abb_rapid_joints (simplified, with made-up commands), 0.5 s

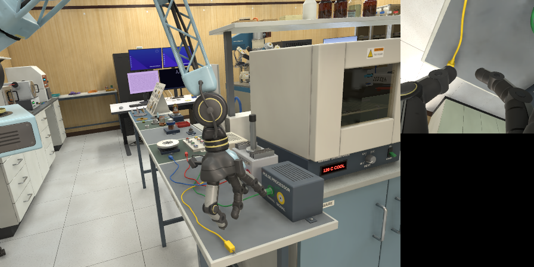R joints 29 48 -10 117 6 10 -51, 512 -381 916, 1 -14 -99, 99 17 -1, 29, tips 0 -29 175, 30 124 157, 0 23 178, -30 125 156. Torso joints 680. Camera 99 -828 1308, 59 76 -27, 78 -62 -8
MoveAbsJ [29.0,48.4,-9.8,116.6,6.0,10.3,-50.8], v10, fine, tool0;
g_MoveTo 29.0;
Set_thumb [0.0,-29.2,175.4];
Set_index [30.3,124.4,157.2];
Set_middle [0.0,23.1,178.0];
Set_ring [-30.3,125.2,156.3];
Set_torso [679.8];

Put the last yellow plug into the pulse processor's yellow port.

MoveAbsJ [31.9,49.0,-11.2,115.7,9.9,10.9,-51.8], v100, fine, tool0;
g_MoveTo 27.5;
Set_thumb [0.0,-26.7,175.8];
Set_index [30.3,125.2,157.2];
Set_middle [0.0,24.2,177.9];
Set_ring [-30.3,124.2,156.4];
